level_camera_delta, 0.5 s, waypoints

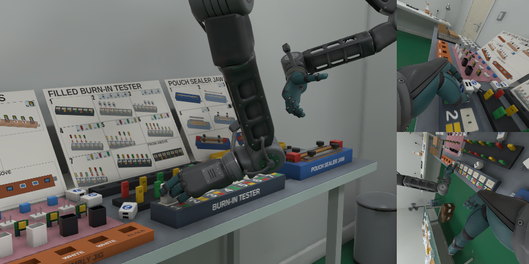R 302 135 1324, 42 -2 -91, -66 68 -32, 96, tips 15 -12 123, 21 106 124, 4 106 125, -13 107 122. L -59 323 1037, -61 56 56, 68 0 73, 14, tips 19 -29 123, 16 -70 125, 6 -45 62, -10 -43 55. Base. Camera 391, 0 18 98, 100 0 0

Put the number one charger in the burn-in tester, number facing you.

R501500500500500500500t500500500i500500500r500500500 L498496501500500498486t502460480i506544478m500500500r500500500 B500500500
